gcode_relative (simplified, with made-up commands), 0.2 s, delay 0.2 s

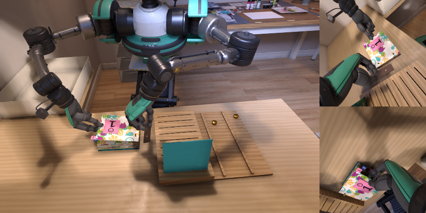R 514 -147 62, -13 86 -49, -1 -50 -87, 0, tips 14 40 125, 24 54 126, 6 56 126, -10 42 56, -22 42 50. L 539 37 111, -4 23 -97, -16 96 24, 6, tips 15 -34 124, 23 -53 125, 6 -57 126, -10 -42 56, -22 -42 51. Base. Camera 990 154 570, -76 -11 -64, -12 99 -3

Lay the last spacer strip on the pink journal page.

T1 G91 G1 X-0.7 Y-3.1 Z0.3 A-1.5 B-0.1 C0.4 S13.1
T1 M100 (thumb) -0.2 -5.2 -1.0
T1 M100 (index) 0.1 4.9 -1.0
T1 M100 (middle) 0.0 3.3 -1.0
T1 M100 (ring) 0.2 -1.5 3.1
T1 M100 (little) 0.3 -2.2 2.6
T2 G91 G1 X-14.2 Y-17.9 Z-0.9 A-4.3 B-0.9 C1.0 S0.0
